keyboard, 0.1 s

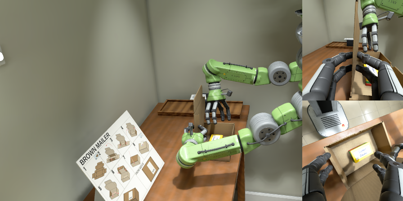R 243 748 1479, 2 92 -39, -66 -28 -70, 107, tips 18 -62 147, 18 62 147, -18 62 147, -18 -63 147. L 121 739 1381, 25 8 97, 97 1 -25, 3, tips 19 15 144, 18 -4 143, -18 -5 143, -18 14 143. Base. Camera 1638, -4 38 92, 99 12 0

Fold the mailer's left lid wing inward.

R> d4 w10 k3 e3 l1 L> x3
